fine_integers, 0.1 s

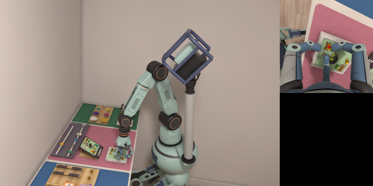R 280 129 18, -2 16 -99, 91 -42 -8, 30, tips 0 -23 133, 20 11 133, -20 12 133. Base. Camera 495 1226 1004, -22 -88 -43, -98 19 11
28032,12922,1760,-25280,-16102,-994,2984,0,-2302,13281,1960,1122,13298,-2004,1161,13261,0,0,0

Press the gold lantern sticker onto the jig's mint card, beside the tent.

28713,13435,3559,-25405,-16021,-906,3223,0,-2229,13311,1966,1136,13291,-2204,1261,13461,-5,-15,0
